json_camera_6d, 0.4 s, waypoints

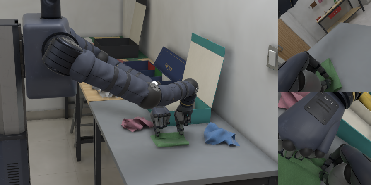R 180 174 1850, 3 100 0, -17 0 99, 0, tips 15 40 122, 16 55 123, 7 45 63, -10 43 56, -22 42 51. L 79 177 1834, 3 100 0, -17 0 99, 0, tips 16 -39 123, 16 -54 124, 7 -45 63, -10 -43 56, -22 -42 51. Base. Camera 1556, 2 -95 -31
{"right": {"position": [0.180, 0.174, 1.850], "rotation": [-0.985, 0.029, -0.170, -0.170, 0.003, 0.985], "gripper": 0.000, "thumb": [0.015, 0.040, 0.122], "index": [0.016, 0.055, 0.123], "middle": [0.007, 0.045, 0.063], "ring": [-0.010, 0.043, 0.056], "little": [-0.022, 0.042, 0.051]}, "left": {"position": [0.079, 0.177, 1.834], "rotation": [-0.986, 0.034, -0.166, -0.166, 0.001, 0.986], "gripper": 0.000, "thumb": [0.016, -0.039, 0.123], "index": [0.016, -0.054, 0.124], "middle": [0.007, -0.045, 0.063], "ring": [-0.010, -0.043, 0.056], "little": [-0.022, -0.042, 0.051]}, "base": [0.000, 0.000, 0.000]}

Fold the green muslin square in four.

{"right": {"position": [0.180, 0.174, 1.848], "rotation": [-0.985, 0.035, -0.168, -0.169, -0.032, 0.985], "gripper": 0.000, "thumb": [0.016, 0.048, 0.119], "index": [0.017, 0.047, 0.120], "middle": [0.007, 0.044, 0.063], "ring": [-0.010, 0.044, 0.055], "little": [-0.021, 0.042, 0.051]}, "left": {"position": [0.079, 0.177, 1.830], "rotation": [-0.985, 0.029, -0.168, -0.169, -0.035, 0.985], "gripper": 0.000, "thumb": [0.017, -0.050, 0.119], "index": [0.018, -0.044, 0.121], "middle": [0.006, -0.044, 0.063], "ring": [-0.010, -0.042, 0.056], "little": [-0.021, -0.041, 0.051]}, "base": [0.000, 0.000, 0.000]}
